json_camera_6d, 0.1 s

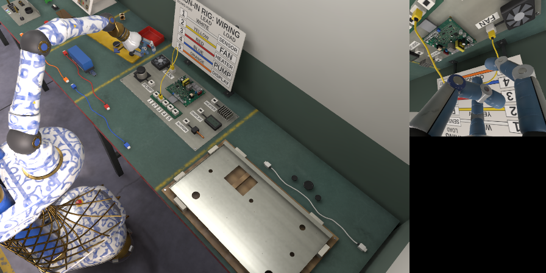R -258 -382 1589, 56 33 76, 26 -94 22, 31, tips 0 28 103, 18 10 147, -19 10 147. Base. Camera 2118, 0 -56 -83
{"arm": {"position": [-0.258, -0.382, 1.589], "rotation": [-0.783, -0.075, 0.618, 0.262, -0.940, 0.218], "gripper": 0.031, "thumb": [0.000, 0.028, 0.103], "index": [0.018, 0.010, 0.147], "middle": [-0.019, 0.010, 0.147]}, "base": [0.000, 0.000, 0.000]}

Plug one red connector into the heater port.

{"arm": {"position": [-0.290, -0.372, 1.580], "rotation": [-0.804, 0.069, 0.590, 0.198, -0.905, 0.376], "gripper": 0.031, "thumb": [0.000, 0.028, 0.102], "index": [0.018, 0.010, 0.147], "middle": [-0.019, 0.009, 0.147]}, "base": [0.000, 0.000, 0.000]}
